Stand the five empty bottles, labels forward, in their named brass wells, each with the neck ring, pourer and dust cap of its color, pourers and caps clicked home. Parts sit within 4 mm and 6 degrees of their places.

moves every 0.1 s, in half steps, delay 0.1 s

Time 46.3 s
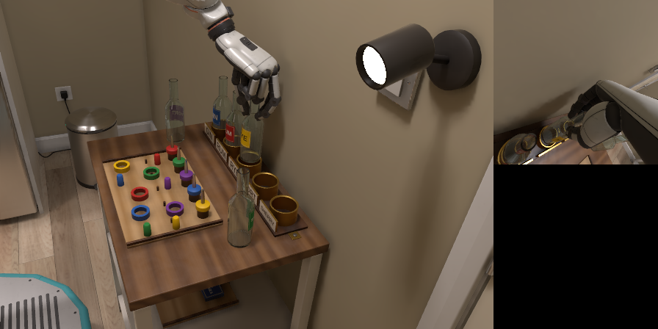C534 R511622491503600494591495459016t521546677i533583678m509584678r486561579l469560572e387532460

R496538507493500499500
R495540512491500498500
R496530507
R496522502
hold
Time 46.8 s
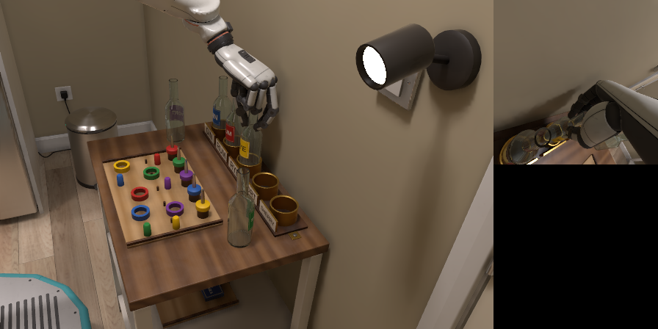C534 R510631492504599489591492459016t521546677i533583678m509584678r486561579l469560572e389535463

R499500499
hold
hold
Rt501507498i499496498m500496498
Rt500502499i500499499m500499499
Rt500499500i500501500m500501500
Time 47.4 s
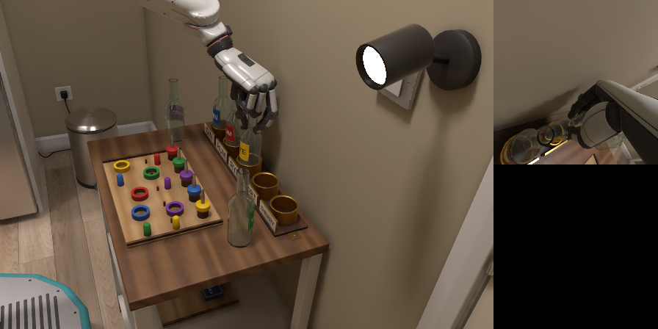C534 R510632493504599489591492459017t521545677i533583677m508584677r486561579l469560572e389536463

Rt500499500i500502500m500502500
Rt500498500i500502500m500502500
Rt500498500i500503500m500503500
Rt500495500i500507500m500506500r500499502l500499502
Rt500491500i500512500m500511500r500500505l500500504
Rt500488500i500515501m500514501r500498505l500498505
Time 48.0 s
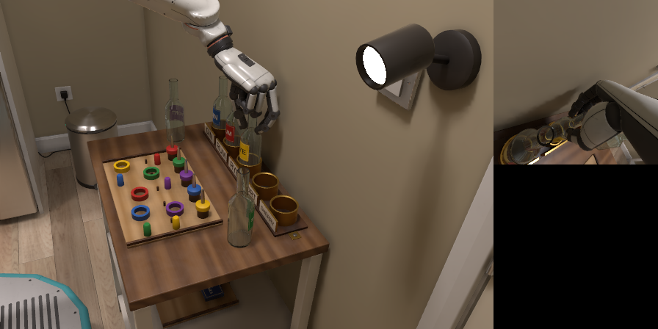C534 R510632492504599489591492459032t521539677i533592677m509592678r486560582l468559574e389536463

Rr500497509l501497508
Rt500496500i500505500m500505500r500498507
Rr500501505l501498504
Rr500500503l501500502
Rl501500502
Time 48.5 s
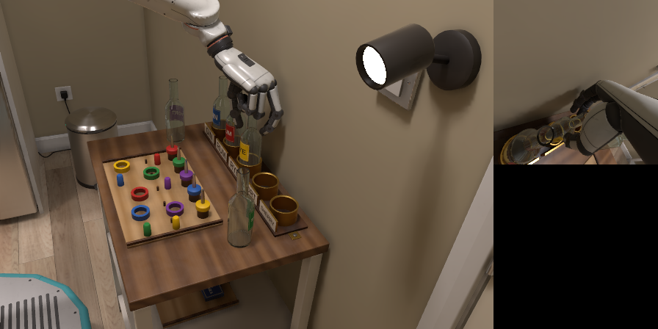C534 R510632492504599489591492459051t521530677i534602678m509602678r486558592l469556583e389536463

R499496499r500499502
R499478499
R499452499
R497424500
R492410506500504500500
R475412518500514500500
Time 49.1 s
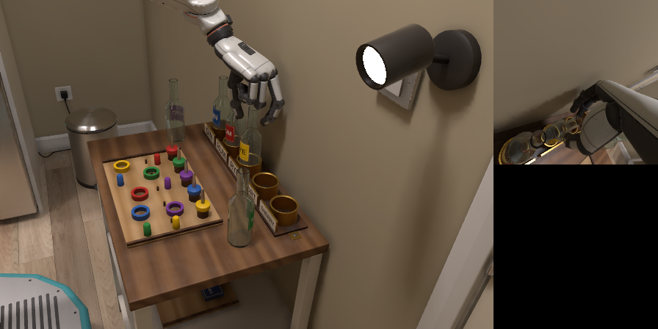C534 R510620493504599489591492459051t521530677i534602678m509602678r486557593l470556584e386532462

R457426529501524499500
R445452539504530498500
R438480544503534500500
R437498545501536501500
R435504547503536500500
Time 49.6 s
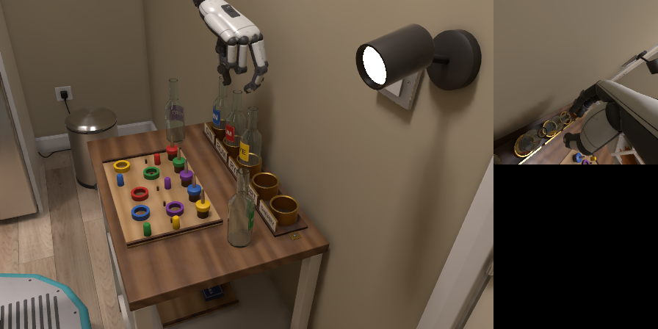C534 R497606502504600492577492437051t521530677i534602678m509602678r486557593l470556584e381531467

R435506547503536500500
R435506547501536501500
R434506545501536501500
R434506545503536503500
R435506544503536503500
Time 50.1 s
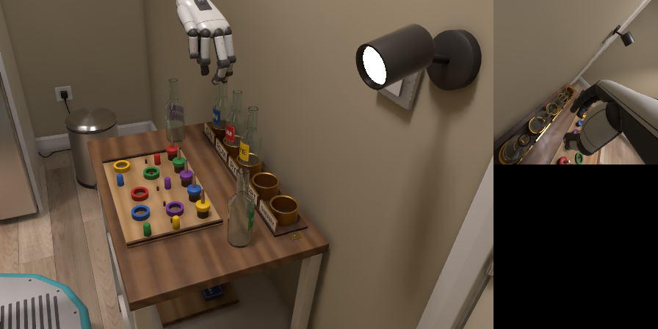C534 R480607515503600494551493414051t521530677i534602678m509602678r486557593l470556584e380536477

R437506545503536503500
R435506547503536503500
R437506545503534503500
R438506544501534501500
R442508539501532501500
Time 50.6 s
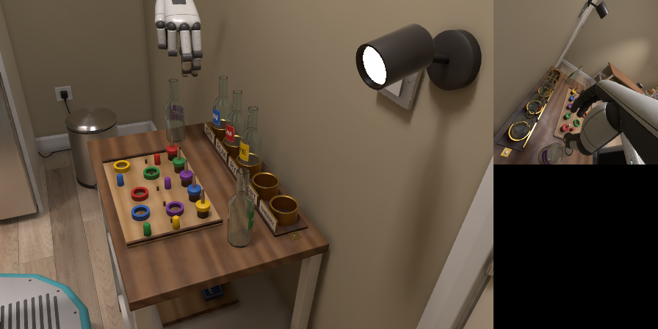C534 R463609528501600497520497402051t521530677i534602678m509602678r486557593l470556584e380543486

R460520526503522503500
R476528511502512504500
R490520502500506503500
hold
R498500496
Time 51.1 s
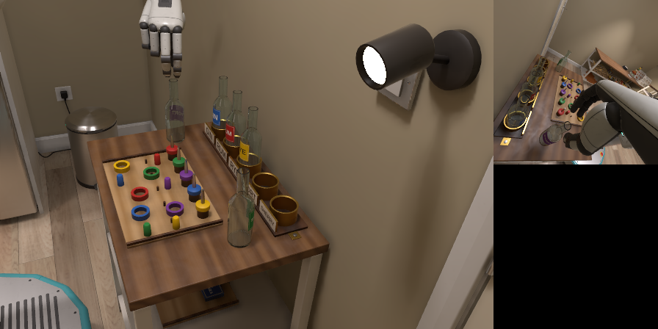C534 R455613534500600498506498400051t521530677i534602678m509602678r486557593l470556584e381547489

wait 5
R500498497
hold
hold
R498498496
hold
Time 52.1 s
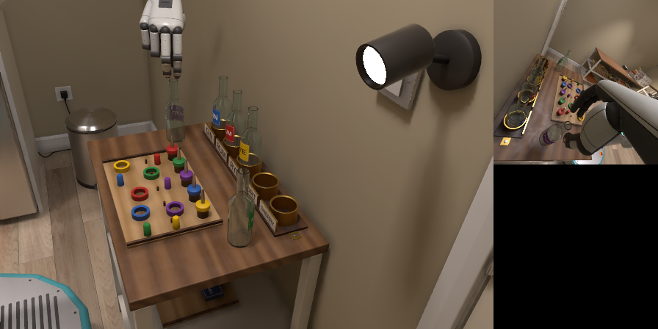C534 R455613534500600498506498400051t521530677i534602678m509602678r486557593l470556584e381547489

R497508494t501501500
R497526492t501505499i500499500m500498499r500500499l500500499
R497540489t500503500i500498500m500498500r500500501l501500500
R497548492i500499500m500499500
R497548494t500504500i500498500m500498500r500500499l500500499
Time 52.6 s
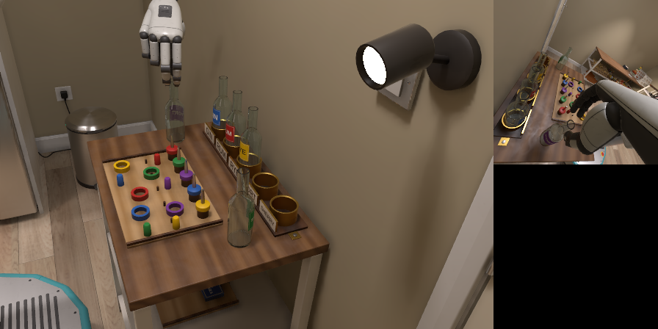C534 R455622532500600498506498400046t521534677i534601678m509601678r486557594l470556584e381546489

R498542496t500499500i500501500m501500500r500499500l500500501
R498526496t500503499i500498500m500498500r500500499l500500499
Rt500499500r500500501l500500501
R499498499t500502500i500499500m500499500
R499498499t500506499i500498499m500498499r500500498l501500498
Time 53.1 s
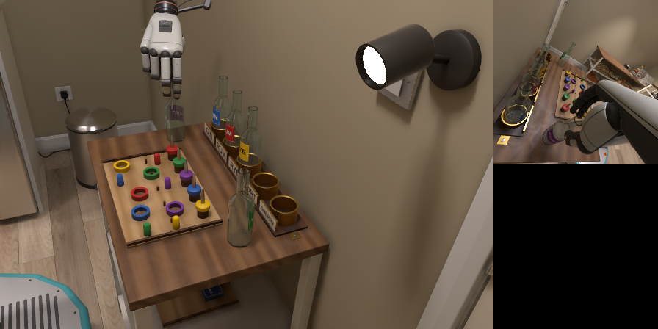C534 R455628532500600498506498400042t521535676i534599678m509599678r486557594l469556584e381547489

Rt500499500i500499500m500499500r499500500l501500500
Rt500502500i500497500m500496500r500500501
Rt500502501
Rt500503500i500496500m500496500
Rt500503500i500497500m500496500
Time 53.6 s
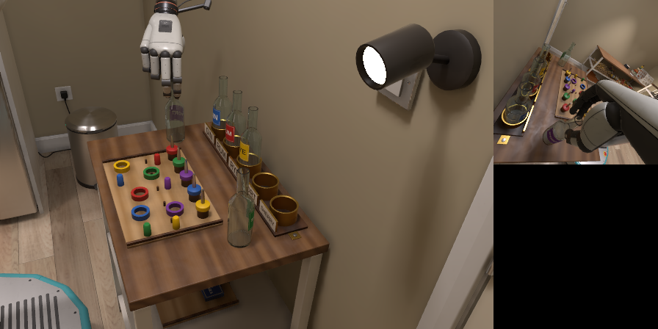C534 R455629532500600498506498400034t522540677i533595678m509594677r486557594l470555584e381547489

Rt500504500i500497500m500496500
Ri500496500m500496500
Rt500499500m500496500
Ri500496500m500496500
Ri500496500m500496500
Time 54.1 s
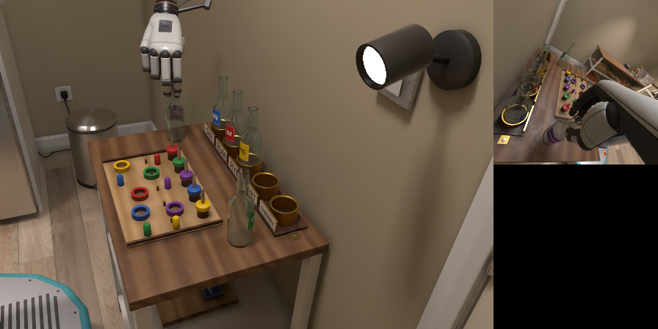C534 R455628532500600498506498400027t522541677i533590678m509588677r486557594l470555584e381547489

Ri500496500m500496500
Ri500496500m500496500
Ri500496500m500496500
Ri500496500m500496500
Ri500496500m500496500
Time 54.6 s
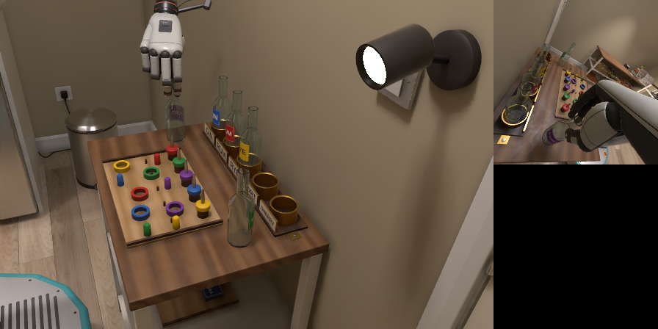C534 R455628532500600498506498400021t521540676i534583678m509581678r486557594l470555584e381547489

Ri500496500m500496500
Ri500496500m500496500
Ri500501500m500495500
Rt500505499i500500499m500500499r500500499
Rt500510498i499498499m500499498r500500497l500500498
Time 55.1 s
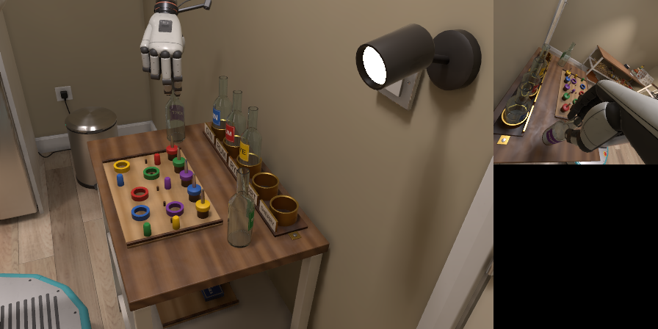C534 R455628532500600498506498400018t522540677i534581678m509577678r486557594l470555584e381547489

Rr500500496l501500496
R498494496t500507499i499496499m500497499r500500496l501501496
R498488496r500500496l501501496
R500486497500494500500r500500496l501501496
R500490497500482500500r500501496
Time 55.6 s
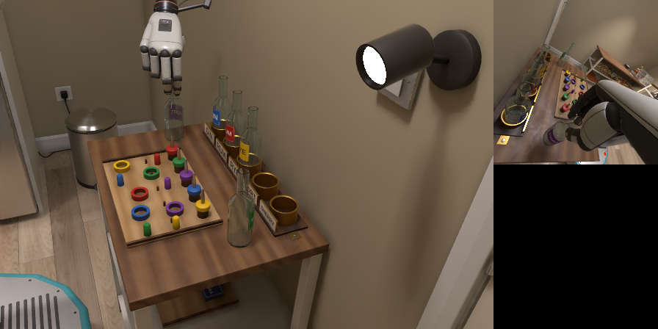C534 R455627532500600498508498400016t521542677i533581678m509579678r486557587l470557578e381546489

R499494499500468500500t501507498m500496498r500501496l500501497
R497492497501456501500t501508498i499495499r500501496l500501497
R498494496501448501500t501509498m499495498r499501496l500501497
R498494496501446499500i499495498r499501497l500501497
R499496499501444499500r499502498
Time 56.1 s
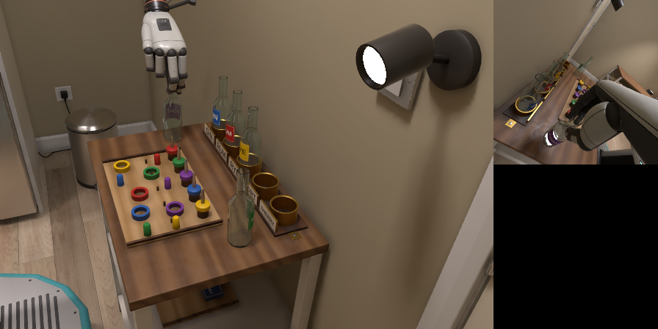C534 R455627532499600498547498412016t522542676i533581678m509578678r486558581l470558574e372535482

R499494499501444501500r500502498l500501499
R498496496501446501500
R498494496501446499500r500502499
R500494497501452499500
R500494497503464500500
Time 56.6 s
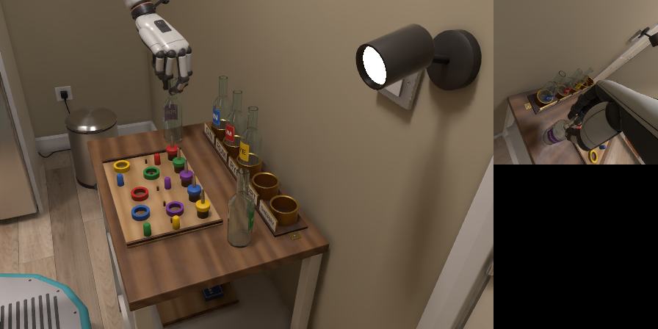C534 R454627532500600497584499446016t522542677i533581678m508578678r486561580l469559572e364525472

R500500497503478500500
R498506496501490499500
R498508496
hold
hold
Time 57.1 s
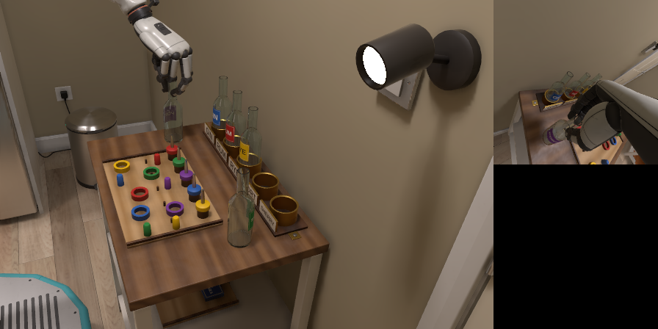C534 R455628532500600498589499455016t522542676i533581678m508578677r486561580l469559572e363523470

Rt500507498i499496499m500498498
Rt500502500i500499500m500499500
Rt500499500i500501500m500501500
Rt500499500i500501500m500501500
Rt500498500i500502500m500502500
Rt500498500i500503500m500503500
Rt500495500i500508500m500508500r500499502l500499502
Rt500491500i500514500m500517500r500500505l500500504
Rt500489500i500516500m500519500r500499506l500499505
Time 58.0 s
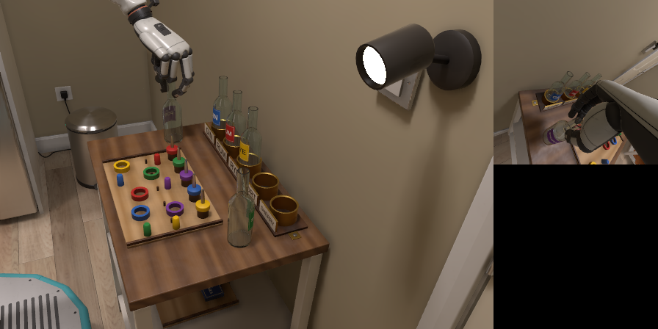C534 R455629532500600498589499455033t521535677i533590678m508588677r486560582l469559575e363523470

Rt500493500r500499504l500499505
Rt500499500r500496506l501496505
R499498499t500503500r500498507l501497504
R499498499500502500500r500498505l501498504
R500498497500514500500r500500503
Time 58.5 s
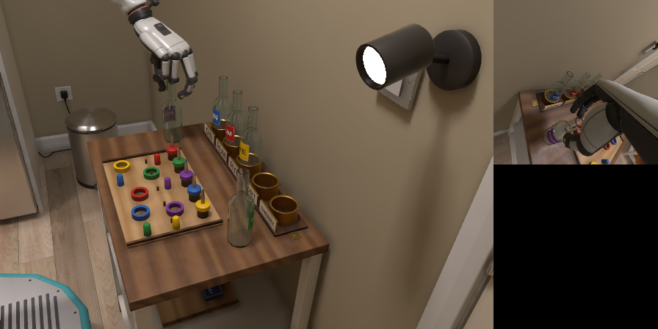C534 R455629532500600498589499455049t521531677i533601678m508601678r486557592l469555582e363523470

R500498497500530500500r500500502l501500502
R497498497500548500500
R497500497499560499500
R499500499499566499500
R499500499499568499500
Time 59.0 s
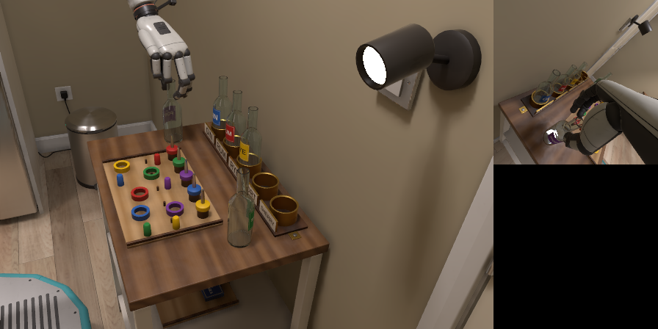C534 R454629532500600498559499419049t521531677i533601678m508601678r486557594l470555584e370532480

R499498499499568499500
R499500499500566500500
R499500499500552500500
R499500499499536501500
R497500497500520500500
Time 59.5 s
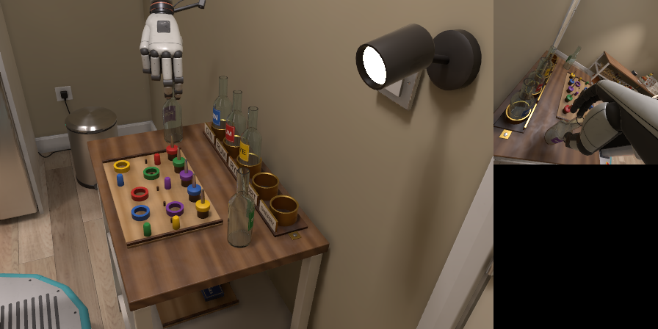C534 R454628532501600498510498401049t521531677i533601678m508601678r486557594l470555584e380545488

R500500497501506501500
hold
hold
R495498493500500500500
R491496489
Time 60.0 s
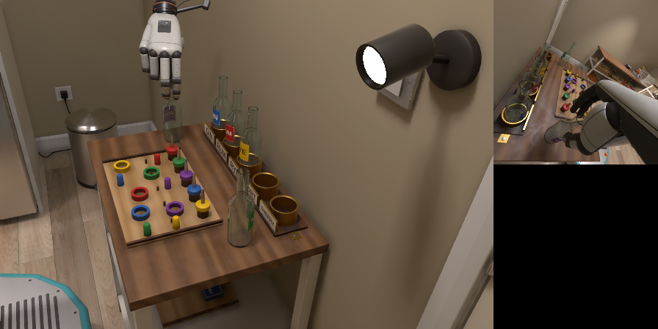C534 R454629532500600498507498400049t521531677i533601678m508601678r486557594l470555584e380546488

hold
hold
R500500497
hold
Rt500503500i500498500m501498500
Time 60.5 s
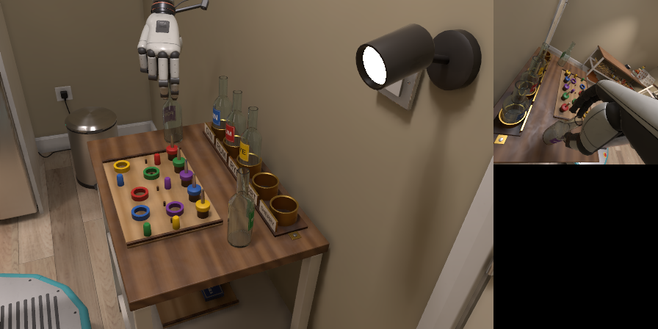C534 R453629531500600498507498400049t521531677i533601678m508601678r486557594l470555584e380545488

Rt500505500i500496500m501496500
Rt500505500i500496500
Rt500505500i500496500m500496500
Rt500504500i500496500m500496500
Rt500504500i500496500m500496500
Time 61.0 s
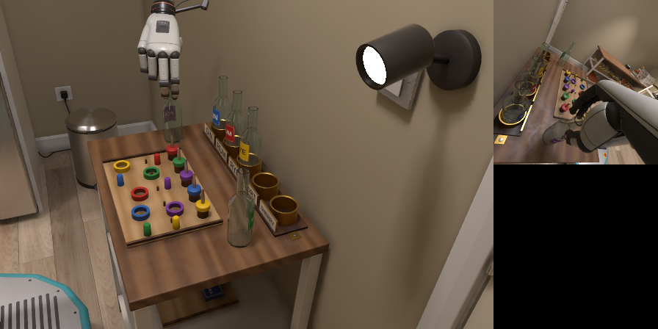C534 R453629531500600498507498400036t521539677i533596678m509596678r486557594l470555584e380545488

Rt500504500i500496500m500496500
Rt500504500i500496500m500496500
Rt500504500i500496500m500496500
Rt500499500i500496500m500496500
Ri500496500m500496500
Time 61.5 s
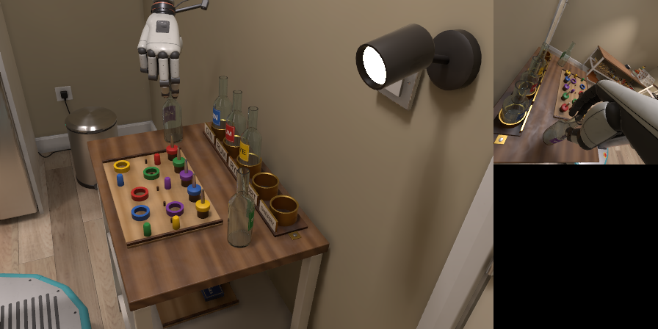C534 R453629531500600498507498400025t522543677i533589678m509589678r486557594l470555584e380545488

Rt500498500i500496500m500496500
Ri500496500m500496500
Ri500496500m500496500
Ri500495500m500496500
Ri500495500m500495500
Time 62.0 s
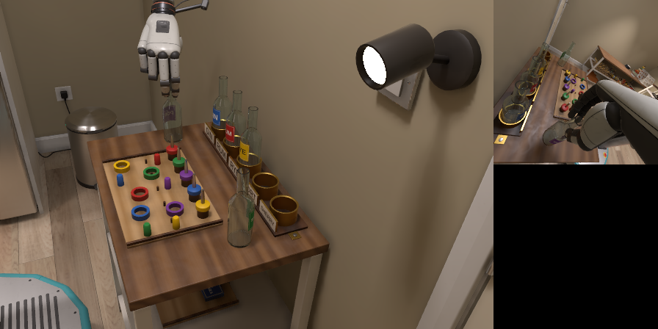C534 R453629531500600498507498400021t521541677i534583678m509583678r486557594l470555584e380545488

Ri500495500m500495500
Ri500495500m500495500
Rt500504499i500499500m499500500
Rt500509498i500499499m500500499r500500499l500501499
Rt501513497i499498498m500498498r500500496l501501497
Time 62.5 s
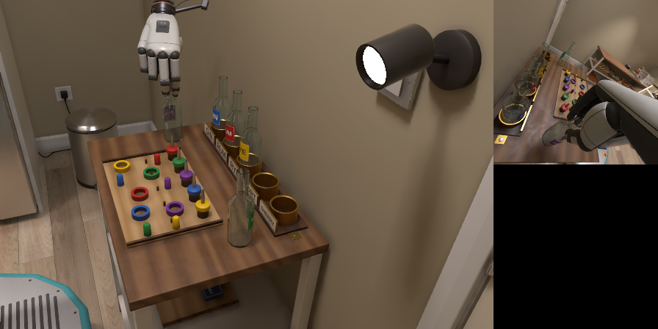C534 R453628531500600498507498400018t521541677i534579678m509580678r486557594l470555584e380545488

Rt501513497i499495498m500495498l501501496
R500494497t501511498r500500496l501501496
R500476497r500500496l501501496
R500452497m499494497r500500496
R501426490500498500500r500501496l500501497
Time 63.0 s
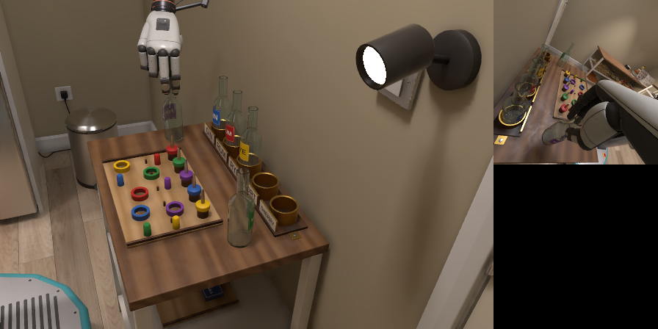C534 R453624531500600498507498400016t521543677i534579678m509580678r486557587l470557578e379544487

R506410479500494500500r499501496l500501497
R518414457500484500500
R527430435500476500500m500495498r499501496l500501497
R532452418500470500500
R539468408500468500500
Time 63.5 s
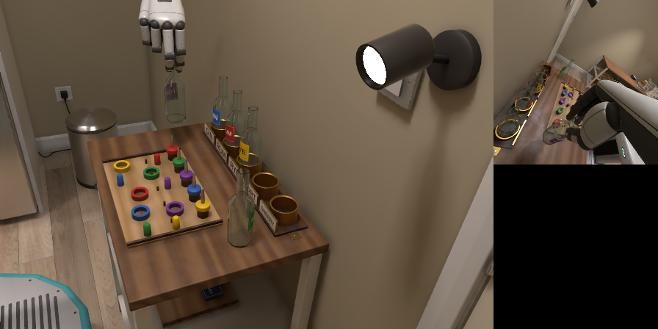C534 R459604518500600499524499403016t521542677i534579678m509580678r486558581l469559573e374531476

R542480408500466500500r500502498l500501499
R547484410500464500500
R550484416500464497500
R555484420500466497500
R561484425500466497500
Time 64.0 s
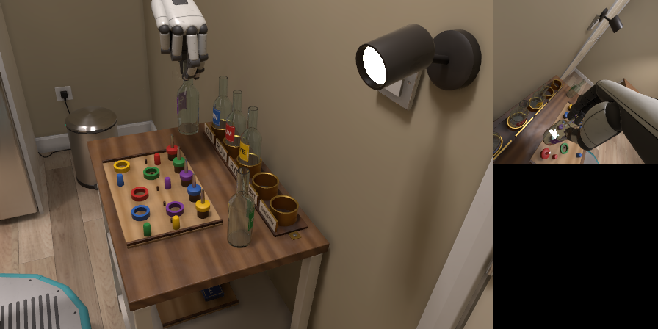C534 R473600495500600499555499416016t521542677i534579678m509580678r486560580l469560572e368521459

R568484429500464497500
R572482436500464497500
R578482444501466499500
R587484453503466497500
R593486458501464496500
